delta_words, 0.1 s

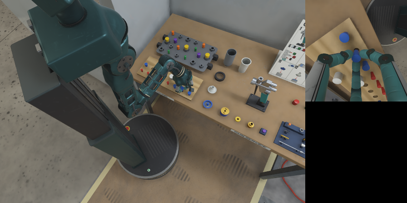R 47 945 523, 0 100 0, -100 0 8, 16, tips 0 -17 153, 15 9 153, -14 8 153. Base. Camera 981, -11 90 42, 99 13 0

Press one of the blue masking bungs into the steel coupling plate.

R right 5 up 33 away 11 ccw 1 close 16t500507497i491495495m507496496 B500500500
